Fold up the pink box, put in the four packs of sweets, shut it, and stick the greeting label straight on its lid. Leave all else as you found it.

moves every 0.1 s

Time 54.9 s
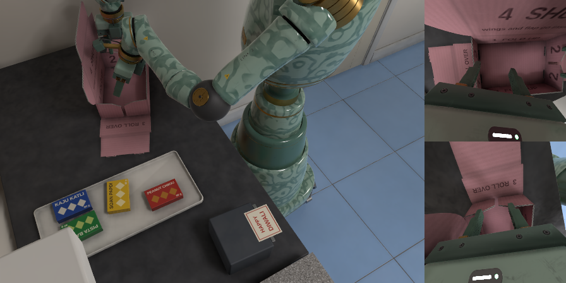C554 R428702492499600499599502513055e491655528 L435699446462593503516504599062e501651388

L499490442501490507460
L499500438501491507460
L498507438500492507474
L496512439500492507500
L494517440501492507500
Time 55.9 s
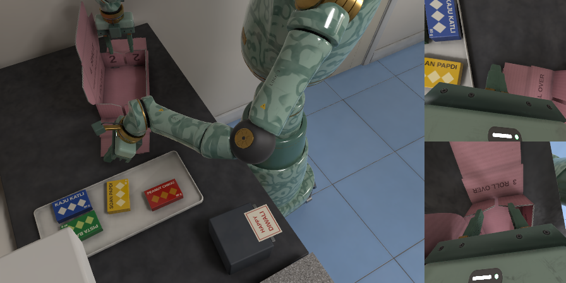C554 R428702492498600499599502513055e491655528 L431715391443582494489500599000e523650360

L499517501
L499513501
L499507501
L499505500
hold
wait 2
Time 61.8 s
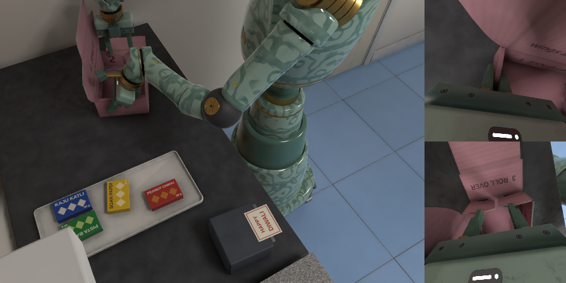C554 R428703492499600499599501512056e491655528 L426713436444582495488498599009e509658389

hold
L498504498502500501508
L497506500499501501500
L497509500
L497512500501500501490
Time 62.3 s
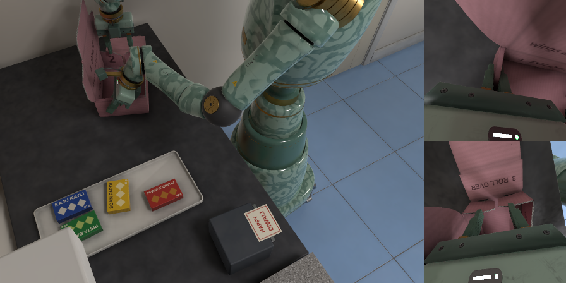C554 R428702492499600499599501512056e491655528 L426713436444582493489501599008e508658390

L497515500
L497517500
L497518499501500501500
L497518499500500500500
R501506500 L497519499499500500500
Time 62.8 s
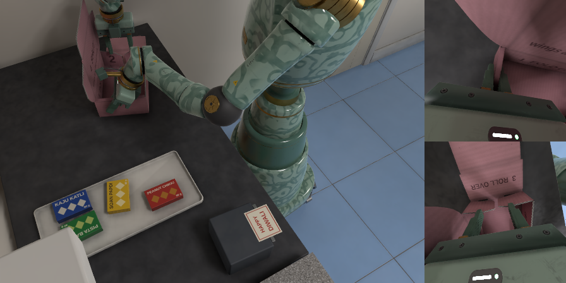C554 R428702492499600499599502512056e491654528 L426713436443582492489502599008e508658390

R501504501 L497519499498500500510
R497502500500500500500 L497502500500500500500
R496502500500500500500
hold
hold
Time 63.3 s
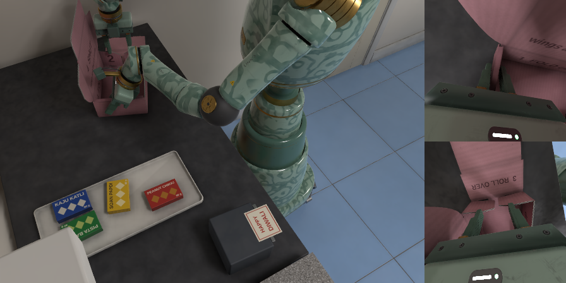C554 R427702492498600499599502512056e491655528 L425714436444583492489502599018e507658391

R501503501 L500500499500500501491
hold
L500501500
L500501501500500501497
R501501500 L501502501500500501506
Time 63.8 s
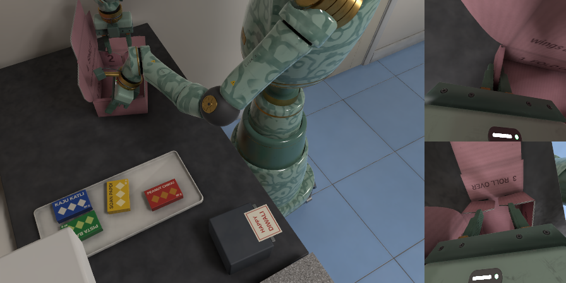C554 R427702492498600499599502512056e490655528 L425713436444583492489502599009e508657390

R501493500 L501507499499500501500
R501486500 L501510499499499502521
R500490501 L501506498501499502500
R499497500 L501503499502500502500
L501502499501500503500
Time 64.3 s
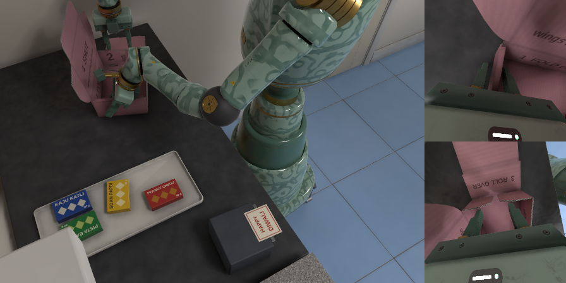C554 R427698493499600499599501512056e490654528 L425714436445583493489501599032e508658390

hold
hold
L501503498500500502475
hold
hold
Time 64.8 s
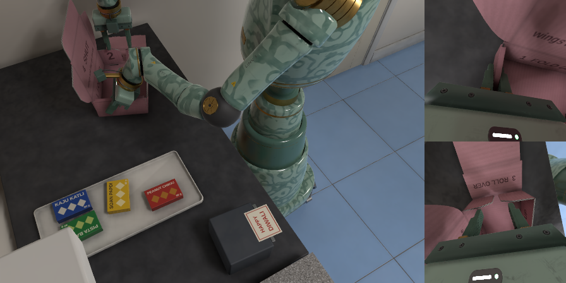C554 R427698492499600499599501512056e490654528 L425714436444583494489500599009e508658389

L500503499
hold
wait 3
R501499500
hold
R501499499
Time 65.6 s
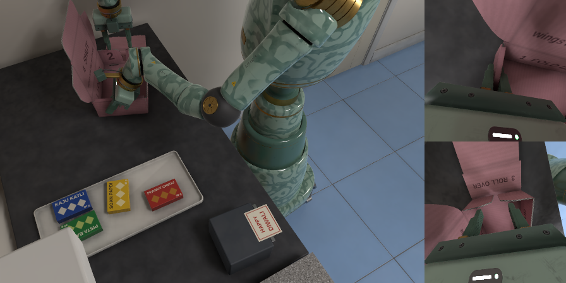C554 R428698492499600499599501512056e490654528 L425714436444583494489500599009e508658390

hold
hold
hold
R501502504501501499531
R501503508501503498500
R501506506
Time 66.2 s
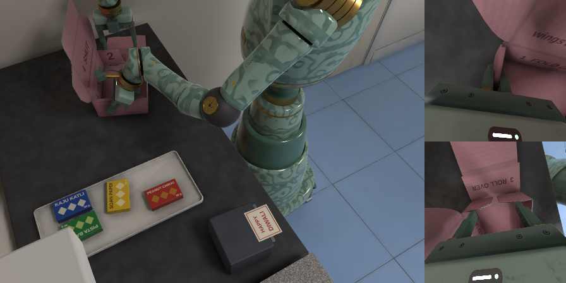C554 R428699494500600500599500510087e490654528 L425714436444583494489500599009e508658390

R501509502
R500510500
R500509500
L500502499
L500501499501501503523
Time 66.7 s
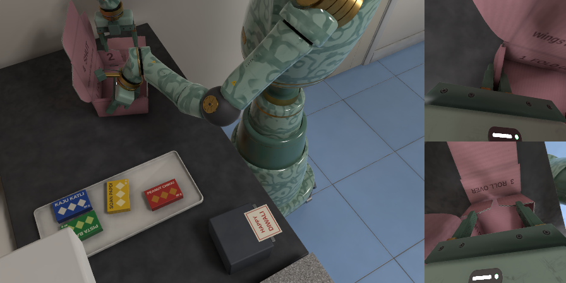C554 R428701494499600500600501510087e491655529 L425714436444583493489501599009e508658390

L499499499
L497497500501501503526
L497491505505501502500
R501506500500500498485 L496486509509500502500
R501507500 L497489506507500502500
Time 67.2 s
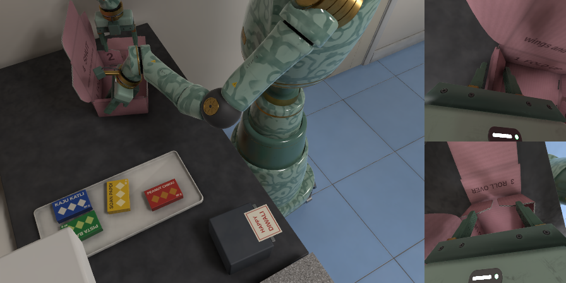C554 R428701494499600500600501510087e491655529 L424710438442582500490493599037e508657388

R501509501500500498470 L499496502
R501508501
R502507501
R502508501
hold
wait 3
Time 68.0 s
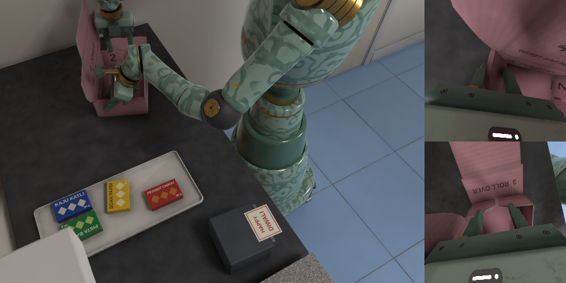C554 R428703494499600500600501510056e491655529 L424709438441581501490491599037e508657387

hold
L500501501
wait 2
L500502500499500500500
L500509499492501499500
L499517497486501498497
L498512497490501499500
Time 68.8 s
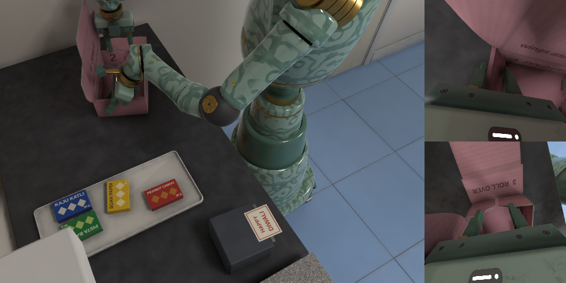C554 R428703494499600500600501510056e491655529 L424713438442581493491502600034e507657391

L499505497497500499466
L499503495502500500500
R502508500 L499502498506500501500
L499501497507500501500
R502507501 L499500496508500502500
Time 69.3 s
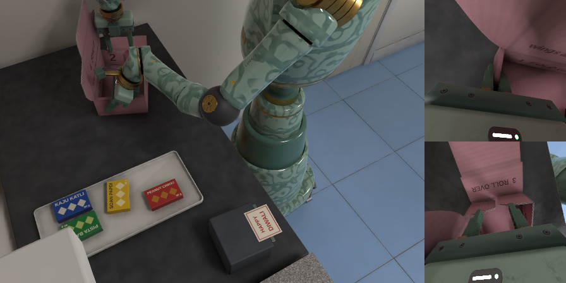C554 R428703495499600499600501510057e491655529 L424713437443582494491501600008e508657390

R502505501 L499501495
R502504501 L499502496504501501500
R501504501 L500503498503501501500
L500504499501500501507
L500506499501500501500
